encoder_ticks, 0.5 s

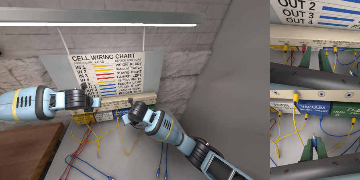R joints 52 7 -55 102 28 -92 33, 461 40 160, 43 27 -86, 52 -86 -1, 13. L joints 103 54 -103 121 48 -69 79, 506 233 255, 67 0 -75, 1 -100 1, 21. Torso joints 519. Base. Head 0 34. Camera 97 0 641, 83 0 -56, 0 -100 0
2637,2131,1418,3207,2365,996,2423,13,3220,2658,878,3430,2589,1267,2951,21,519,0,0,2048,2048,2439

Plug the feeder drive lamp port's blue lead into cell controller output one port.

2722,1992,1444,2956,2259,988,2558,0,3221,2657,878,3430,2589,1266,2952,21,519,0,0,2048,2048,2440
